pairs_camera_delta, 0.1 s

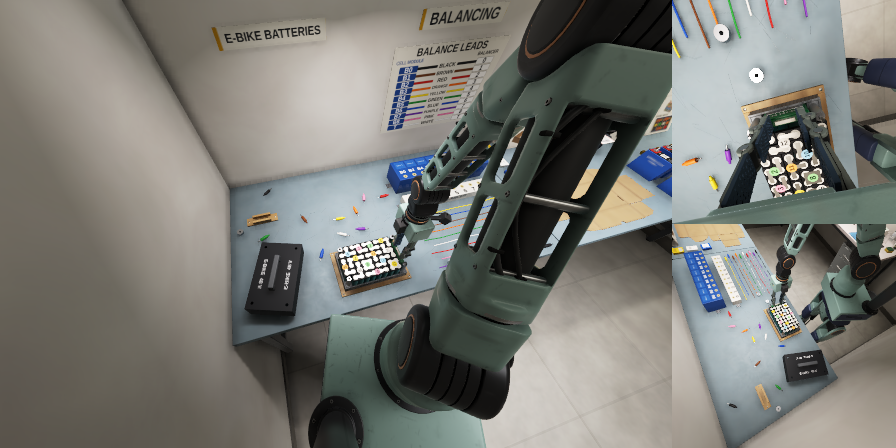R 214 78 748, 0 56 83, 26 80 -54, 39. Base. Camera 751, 0 -56 -83

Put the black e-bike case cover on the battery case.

position x=-3 y=-14 z=-22 rotation rx=+0.0 ry=-0.6 rz=-0.8
